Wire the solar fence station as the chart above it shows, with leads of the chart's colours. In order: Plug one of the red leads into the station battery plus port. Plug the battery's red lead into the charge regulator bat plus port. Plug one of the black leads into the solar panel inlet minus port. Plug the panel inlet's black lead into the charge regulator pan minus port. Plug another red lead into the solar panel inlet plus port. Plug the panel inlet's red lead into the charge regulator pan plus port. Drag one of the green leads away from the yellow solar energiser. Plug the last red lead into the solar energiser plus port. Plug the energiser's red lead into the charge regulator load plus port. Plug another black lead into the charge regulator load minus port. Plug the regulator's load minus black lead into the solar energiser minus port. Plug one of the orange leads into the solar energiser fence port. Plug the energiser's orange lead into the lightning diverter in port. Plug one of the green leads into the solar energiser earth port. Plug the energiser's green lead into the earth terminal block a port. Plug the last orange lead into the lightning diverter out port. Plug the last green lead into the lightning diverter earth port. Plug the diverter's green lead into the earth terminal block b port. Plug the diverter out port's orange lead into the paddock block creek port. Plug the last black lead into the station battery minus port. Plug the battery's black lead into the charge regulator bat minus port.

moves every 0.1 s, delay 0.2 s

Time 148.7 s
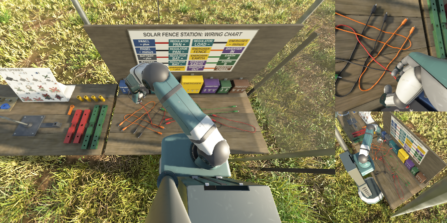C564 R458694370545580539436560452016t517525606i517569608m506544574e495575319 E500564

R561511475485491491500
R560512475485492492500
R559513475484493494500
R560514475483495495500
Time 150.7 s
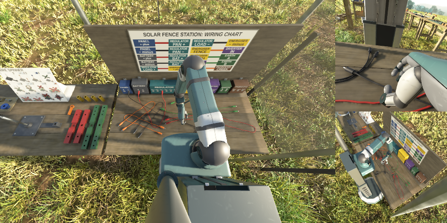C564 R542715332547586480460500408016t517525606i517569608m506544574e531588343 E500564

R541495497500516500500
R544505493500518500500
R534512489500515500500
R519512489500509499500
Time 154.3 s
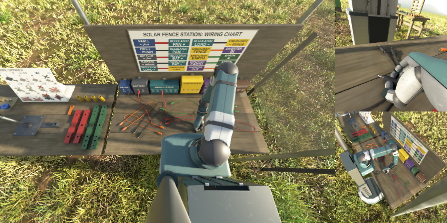C564 R571727316533586460423500436000t519534606i519556606m507543569e570597343 E500564

R493469498502516480500t501515491i503485492m500500497
R486463500505525469500t500511493i502488494m500500497
R478465504507529465500t501514492i503486493
R471471508509531465500t501516490i502484490m500501498
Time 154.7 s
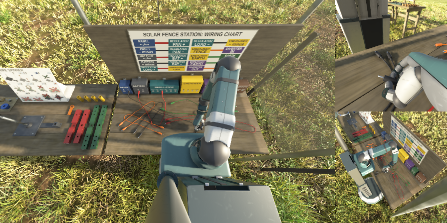C564 R569718316542580457416517448001t519534606i519556607m507543565e567588342 E500564

R468477511511533467500t502518488i502482488
R466481514513535471500t502520487i504481487m500502499
R466484517515537474500t503522485i505479485
R465486518516540478500
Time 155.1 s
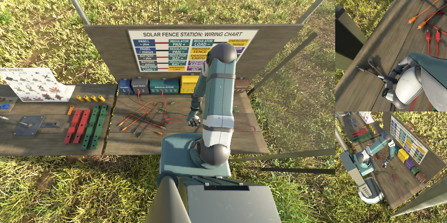C564 R559706318555563446420558486001t518534606i519556607m507544563e553572337 E500564

R464488520516542481500
R463490521517543485500
R463492523517544488500
R463494524517546492500
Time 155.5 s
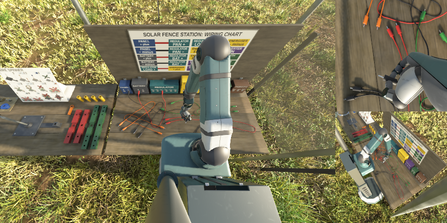C564 R540700326537561430456578544002t519535606i519556607m507545562e540561330 E500564

R462496525517547496500
R461497527517547499500
R461499528515548503500
R460501529514548506500
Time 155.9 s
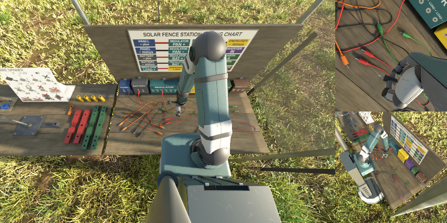C564 R522698337498576435505565576001t519535606i519556607m507545562e532555324 E500564

R460503531513548510500
R463504530511544512500
R472504525508534511500
R478504521506527510500
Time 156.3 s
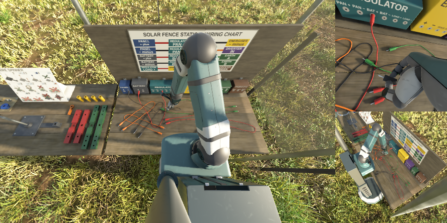C564 R504699351455583467550554568001t519535606i519556607m507545562e526555322 E500564

R481504519505524510500
R482504518504523510500
R483505520504523511500
R483506522504523511500
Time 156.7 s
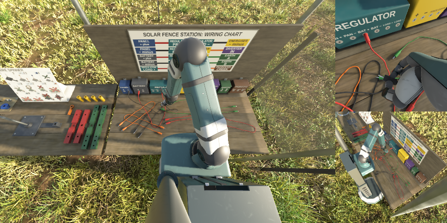C564 R495700360438578492565556551001t519535606i519556607m507545562e520559323 E500564

R484506522503522512500
R485506523502522512500
R486508525502522513500
R487510526502522513500t501520488i504481487
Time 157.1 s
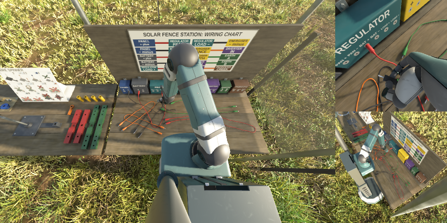C564 R487702371427565521568567530001t519535606i519556607m507545562e516564326 E500564

R488510526501521514500t502522486i505479485
R490511528501522514500
R493513532501522515500
R496512529501518512500i505479487
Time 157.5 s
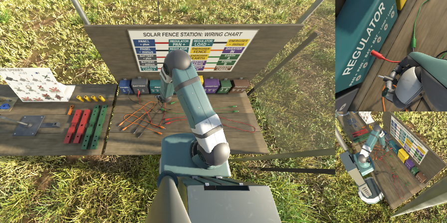C564 R481705383427550546561579511002t519535606i519556607m507545562e513572329 E500564

R499506517500510507500t502523485i505478485
R500502505t502524484
R500500501i505477484
hold
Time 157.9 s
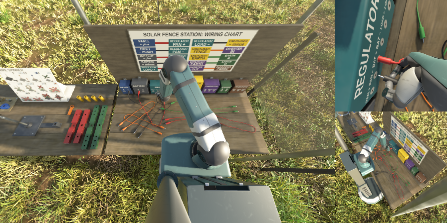C564 R480709393432540561550586499001t519535606i519556607m507545562e511580333 E500564

hold
hold
R498500500497499498500
R497501501493499496500
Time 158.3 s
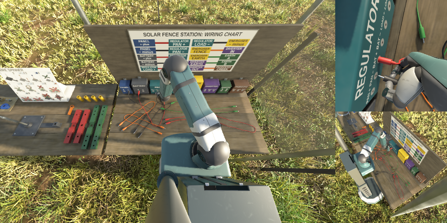C564 R480709393432540561550586499001t518535606i519556608m507545562e511580333 E500564

R496502503491498495500
R497502503492498495500
R498501502495499497500
hold
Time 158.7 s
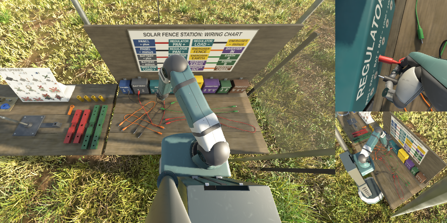C564 R479710393433550556555583492001t518535606i519556608m507545562e511579333 E500564

hold
hold
R499500500499500500500
hold
R499500503499500500500
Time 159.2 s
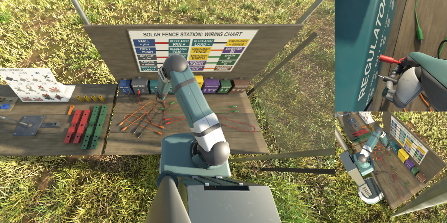C564 R479710394434552554557582490001t518535606i519556608m507545562e511579333 E500564

R499500507
R500500507499501500500
R500500505
R500499503
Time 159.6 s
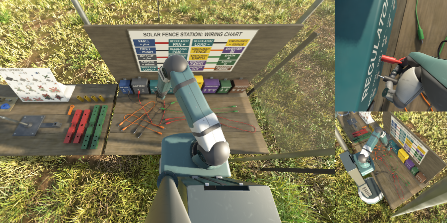C564 R479710395435553554557581488001t518535606i519556608m507545562e511580333 E500564

R500499502
R501499503
R501498504
hold
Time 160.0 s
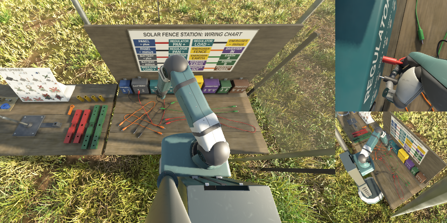C564 R479710396435554554557581487001t518535606i519556608m507545562e512580333 E500564

hold
hold
R500499497
R500499492
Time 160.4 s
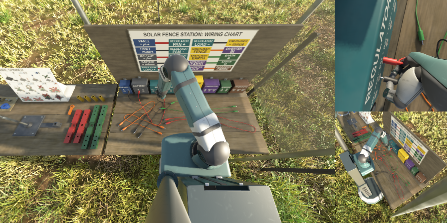C564 R480710396436554555557581487001t517535606i519556608m507545562e512580334 E500564

R500499493
R499499496
R499499499500499500500t503521487i505480487
Rt502517490i503483490m500500499
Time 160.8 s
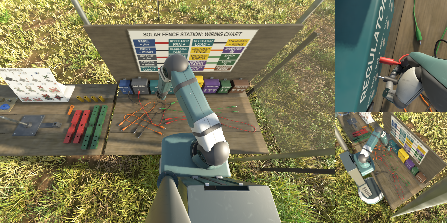C564 R480710394435553554556582487001t518535607i519556608m507545562e512579333 E500564

R501500500t502513493i503486493
Rt501512493i502487493
R500500500499500500500
R499500500498501499500
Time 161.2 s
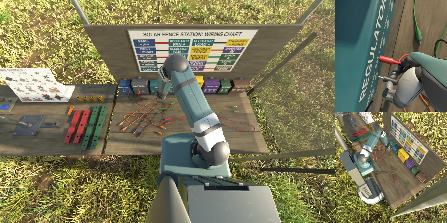C564 R479710393435553554557582488002t518534607i518556608m507545561e512579333 E500564

R499500503t502515492i500485491m500500501
R501499507t502517490i499483489
R503499508500501500500t503520488i501481487
R503499507t503522486i504479485
